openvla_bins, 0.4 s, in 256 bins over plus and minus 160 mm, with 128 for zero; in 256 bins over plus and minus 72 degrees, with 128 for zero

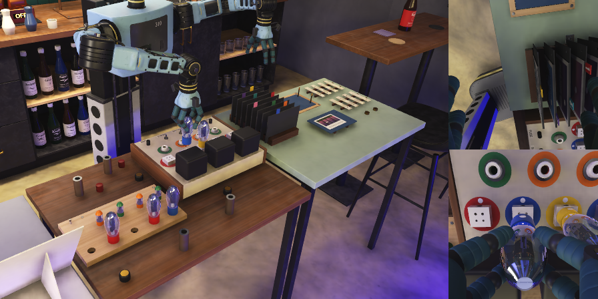R -129 -86 1516, -6 84 54, 76 -31 57, 17, tips 20 -16 129, 19 18 130, -19 17 130, -19 -16 130. L 152 -401 1842, -7 84 54, 54 48 -69, 112, tips 19 66 131, 19 -66 131, -19 -66 131, -19 66 131. Base. Camera 952, 7 -84 -54

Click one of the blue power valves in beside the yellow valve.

126 139 135 128 128 125 5 128 126 129 128 129 130 128 130 130 128 126 130 128 128 128 128 128 128 255 128 128 128 128 128 128 128 128 128 128 128 128 128 128 128
